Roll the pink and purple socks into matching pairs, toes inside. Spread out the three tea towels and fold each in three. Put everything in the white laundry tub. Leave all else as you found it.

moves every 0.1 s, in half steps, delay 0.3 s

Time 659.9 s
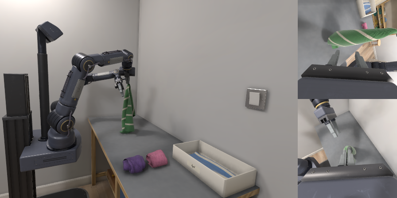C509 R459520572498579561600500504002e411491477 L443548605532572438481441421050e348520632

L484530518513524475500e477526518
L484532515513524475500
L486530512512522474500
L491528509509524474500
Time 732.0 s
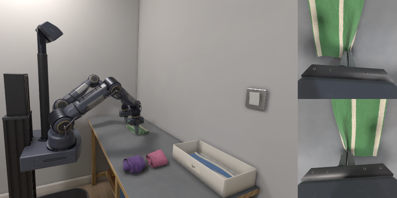C509 R479619571509600504590490543003e442522508 L451619630509600504411510456003e378522619

L500506500
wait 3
R504500501 L503500500
R507496500499500502500 L504496501500500503500
R504492501498500503500 L504492501
R503490500 L504490501499500502500
R500492500499500502500 L501492498499500502500
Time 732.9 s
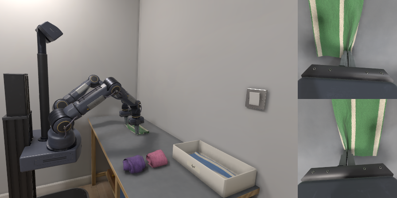C509 R480619572508600504590491543003e442523508 L452619630508600504410509456003e379522618

L498496499
hold
R501498498
hold
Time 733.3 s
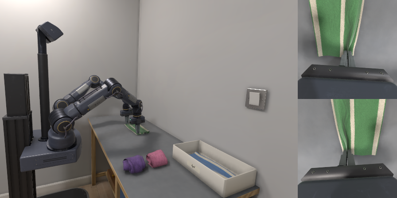C509 R480618572506600503590493544003e443524509 L452618631506600503410507456003e380523618

hold
R489498495500500500540 L490498493500500500540
R480500490500500500540 L481500489500500500540
R477500488501500498540 L478500489500500500540
R481500489500500500540 L480500490500500500540
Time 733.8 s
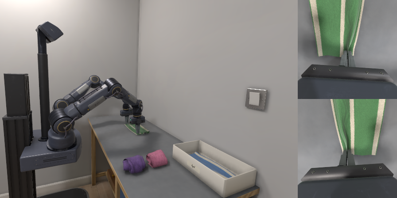C509 R480618572506600503590493544003e442523509 L452618631506600503410507456003e379522618

R484500491500500500540 L483500493500500500532
R486500492500500500527 L486500492
hold
hold
